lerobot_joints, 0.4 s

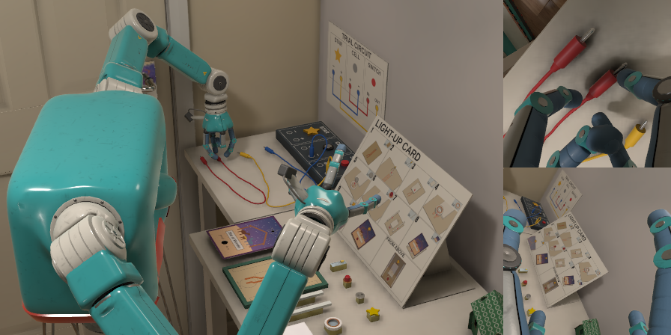R joints 36 46 8 118 106 -66 78, 438 -194 432, 32 94 -11, 94 -33 -12, 126, tips 0 -73 123, 72 0 123, 0 72 123, -72 0 123. L joints -27 102 -19 82 -53 48 79, 225 678 27, 6 -15 -99, -37 92 -16, 13, tips 0 43 123, 15 0 124, 0 17 79, -15 0 123. Torso joints 457. Base. Camera 290 -1390 1159, 1 87 -50, 100 -2 -2
{"right_j1.pos": 36.4, "right_j2.pos": 46.4, "right_j3.pos": 7.7, "right_j4.pos": 117.9, "right_j5.pos": 105.7, "right_j6.pos": -65.6, "right_j7.pos": 77.8, "right_grip.pos": 100, "right_thumb_x.pos": 0.0, "right_thumb_y.pos": -72.6, "right_thumb_z.pos": 123.2, "right_index_x.pos": 72.4, "right_index_y.pos": 0.0, "right_index_z.pos": 123.3, "right_middle_x.pos": 0.0, "right_middle_y.pos": 72.4, "right_middle_z.pos": 123.3, "right_ring_x.pos": -72.4, "right_ring_y.pos": 0.0, "right_ring_z.pos": 123.3, "left_j1.pos": -27.3, "left_j2.pos": 101.8, "left_j3.pos": -18.9, "left_j4.pos": 82.4, "left_j5.pos": -53.1, "left_j6.pos": 48.4, "left_j7.pos": 78.6, "left_grip.pos": 10, "left_thumb_x.pos": 0.0, "left_thumb_y.pos": 43.2, "left_thumb_z.pos": 123.0, "left_index_x.pos": 15.3, "left_index_y.pos": 0.0, "left_index_z.pos": 123.6, "left_middle_x.pos": 0.0, "left_middle_y.pos": 17.2, "left_middle_z.pos": 79.2, "left_ring_x.pos": -15.4, "left_ring_y.pos": 0.0, "left_ring_z.pos": 123.2, "t1.pos": 457.3, "forward.pos": 0.0, "left.pos": 0.0, "turn_left.pos": 0.0}

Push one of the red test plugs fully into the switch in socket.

{"right_j1.pos": 36.4, "right_j2.pos": 46.4, "right_j3.pos": 7.6, "right_j4.pos": 117.9, "right_j5.pos": 105.6, "right_j6.pos": -65.6, "right_j7.pos": 77.8, "right_grip.pos": 100, "right_thumb_x.pos": 0.0, "right_thumb_y.pos": -72.5, "right_thumb_z.pos": 123.2, "right_index_x.pos": 72.3, "right_index_y.pos": 0.0, "right_index_z.pos": 123.3, "right_middle_x.pos": 0.0, "right_middle_y.pos": 72.3, "right_middle_z.pos": 123.3, "right_ring_x.pos": -72.3, "right_ring_y.pos": 0.0, "right_ring_z.pos": 123.3, "left_j1.pos": -29.4, "left_j2.pos": 103.2, "left_j3.pos": -19.0, "left_j4.pos": 82.7, "left_j5.pos": -50.2, "left_j6.pos": 45.8, "left_j7.pos": 82.6, "left_grip.pos": 10, "left_thumb_x.pos": 0.0, "left_thumb_y.pos": 43.1, "left_thumb_z.pos": 123.0, "left_index_x.pos": 15.5, "left_index_y.pos": 0.0, "left_index_z.pos": 123.9, "left_middle_x.pos": 0.0, "left_middle_y.pos": 17.4, "left_middle_z.pos": 79.9, "left_ring_x.pos": -15.9, "left_ring_y.pos": 0.0, "left_ring_z.pos": 122.7, "t1.pos": 457.3, "forward.pos": 0.0, "left.pos": 0.0, "turn_left.pos": 0.0}
